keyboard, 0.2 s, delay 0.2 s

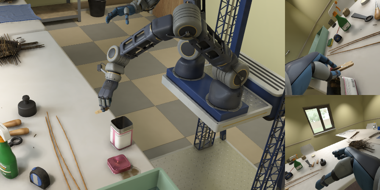R -77 657 1621, -26 42 -87, -96 -2 28, 81, tips 13 -10 103, 18 89 104, 3 90 105, -11 90 102. L -96 858 1189, 4 100 -5, 38 3 92, 2, tips 13 -29 105, 14 -49 106, 6 -37 55, -9 -36 48. Camera 1022, 4 55 83, 100 -6 0

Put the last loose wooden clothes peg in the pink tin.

L> d27 r10 s9 k3 q1 l6 x2
